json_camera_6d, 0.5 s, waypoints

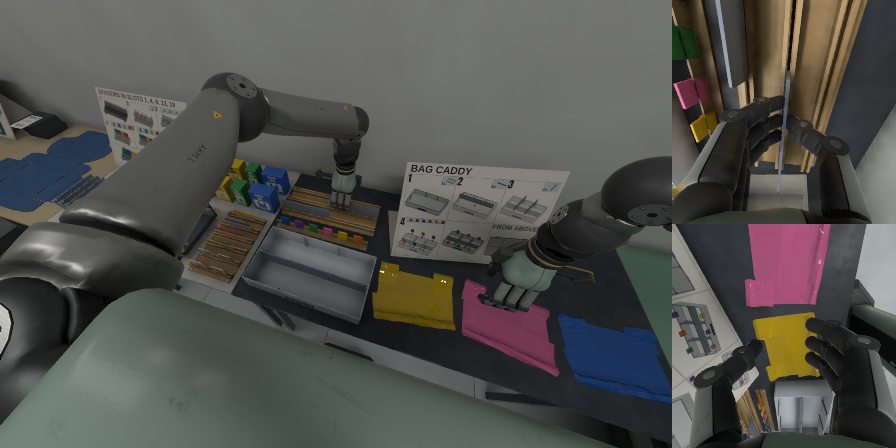R 355 138 504, 0 58 81, -30 78 -55, 50, tips 0 -35 145, 23 33 146, 0 33 146, -23 33 146. L 25 -74 799, -2 63 77, 30 -74 61, 0, tips 0 8 144, 23 -7 147, 0 -7 146, -23 -7 146. Base. Head 17 54. Camera 1423, 0 -58 -82
{"right": {"position": [0.355, 0.138, 0.504], "rotation": [0.955, 0.241, -0.174, -0.297, 0.778, -0.554], "gripper": 0.050, "thumb": [0.000, -0.035, 0.145], "index": [0.023, 0.033, 0.146], "middle": [0.000, 0.033, 0.146], "ring": [-0.023, 0.033, 0.146]}, "left": {"position": [0.025, -0.074, 0.799], "rotation": [-0.955, -0.242, 0.170, 0.295, -0.735, 0.610], "gripper": 0.000, "thumb": [0.000, 0.008, 0.144], "index": [0.023, -0.007, 0.147], "middle": [0.000, -0.007, 0.146], "ring": [-0.023, -0.007, 0.146]}, "base": [0.000, 0.000, 0.000], "head": [0.299, 0.951]}

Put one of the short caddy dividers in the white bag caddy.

{"right": {"position": [0.355, 0.138, 0.504], "rotation": [0.955, 0.240, -0.175, -0.297, 0.778, -0.554], "gripper": 0.050, "thumb": [0.000, -0.035, 0.144], "index": [0.023, 0.033, 0.147], "middle": [0.000, 0.033, 0.147], "ring": [-0.023, 0.033, 0.147]}, "left": {"position": [0.025, -0.103, 0.753], "rotation": [-0.953, -0.249, 0.175, 0.303, -0.734, 0.608], "gripper": 0.000, "thumb": [0.000, -0.015, 0.130], "index": [0.023, 0.008, 0.140], "middle": [0.000, 0.005, 0.140], "ring": [-0.023, 0.005, 0.140]}, "base": [0.000, 0.000, 0.000], "head": [0.296, 0.953]}
